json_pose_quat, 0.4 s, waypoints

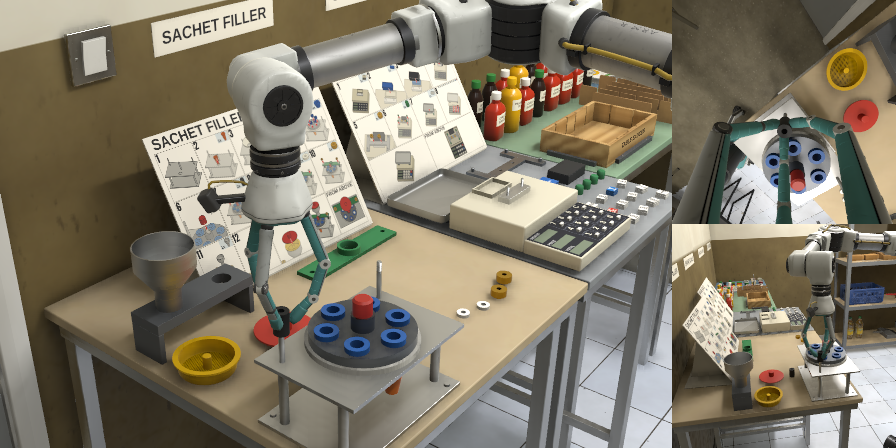R 612 -208 177, 0 2 -100, -14 -99 -2, 16, tips 0 -13 198, 13 7 199, -12 7 199. Base. Camera 371 715 776, 16 -88 -44, -98 -18 -1
{"arm": {"position": [0.612, -0.208, 0.177], "rotation": [0.011, -0.997, 0.071, 0.002], "gripper": 0.016, "thumb": [0.000, -0.013, 0.198], "index": [0.013, 0.007, 0.199], "middle": [-0.012, 0.007, 0.199]}, "base": [0.000, 0.000, 0.000]}

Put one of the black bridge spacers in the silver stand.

{"arm": {"position": [0.612, -0.207, 0.139], "gripper": 0.001, "thumb": [0.001, -0.004, 0.195], "index": [-0.004, -0.002, 0.191], "middle": [0.002, 0.000, 0.193]}}
